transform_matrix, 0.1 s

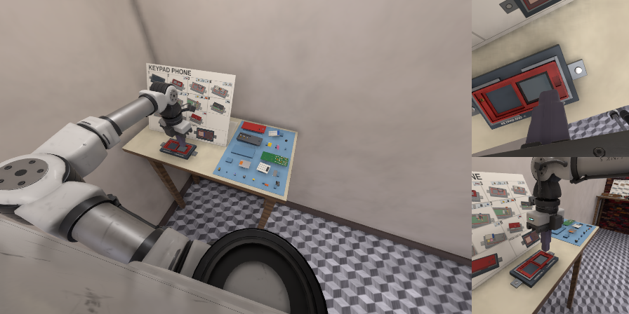R 641 365 54, 0 0 -100, -23 -97 0, 0. Camera 244 21 530, 62 17 -77, 27 -96 0
matrix: 0.974 -0.227 0.004 0.641 -0.227 -0.974 0.001 0.365 0.004 -0.002 -1.000 0.054; gripper: 0.000

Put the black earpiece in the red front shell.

matrix: 0.922 -0.387 0.004 0.635 -0.387 -0.922 0.000 0.344 0.004 -0.002 -1.000 0.055; gripper: 0.020
